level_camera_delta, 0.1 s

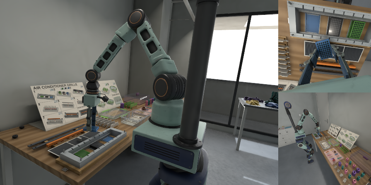R -239 352 819, -1 100 1, -7 1 -100, 49. Base. Camera 1211, 1 17 98, 100 -8 0

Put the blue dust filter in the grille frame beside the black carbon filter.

R562500514500526499490 B500500500
